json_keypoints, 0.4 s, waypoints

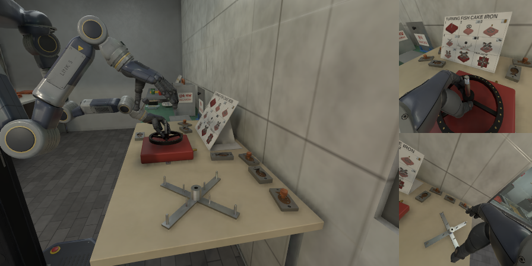R 539 -186 325, 12 10 -99, 98 -14 11, 96, tips 15 -12 123, 21 106 124, 4 106 125, -13 107 122, -28 104 102. L 568 193 101, 43 -33 -84, -68 -73 -6, 22, tips 15 -28 124, 23 -66 126, 6 -64 125, -10 -43 56, -22 -42 51. Base. Camera 554 -804 443, 18 93 -33, 98 -19 0
{"right": {"points": [524.6, -197.6, 443.4, 482.0, -178.1, 318.6, 596.2, -194.3, 331.1], "thumb": [14.9, -12.0, 123.1], "index": [21.1, 105.6, 124.2], "middle": [3.9, 106.3, 125.3], "ring": [-12.5, 106.7, 121.6], "little": [-28.2, 104.4, 102.2]}, "left": {"points": [516.7, 232.8, 202.2, 554.0, 177.9, 100.0, 582.8, 209.0, 102.6], "thumb": [14.8, -27.6, 124.1], "index": [23.0, -65.7, 125.6], "middle": [6.5, -64.4, 125.1], "ring": [-10.4, -42.8, 55.7], "little": [-21.9, -41.8, 51.1]}, "base": [0.0, 0.0, 0.000]}

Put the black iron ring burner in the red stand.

{"right": {"points": [523.9, -197.6, 443.5, 481.5, -178.1, 318.7, 595.7, -194.2, 331.3]}, "left": {"points": [515.2, 232.3, 178.4, 558.1, 183.1, 76.8, 576.5, 203.1, 78.5], "thumb": [20.1, -56.8, 113.0], "index": [20.9, -48.9, 120.1], "middle": [6.0, -51.1, 119.2], "ring": [-10.6, -43.1, 55.2], "little": [-21.4, -41.4, 51.6]}}
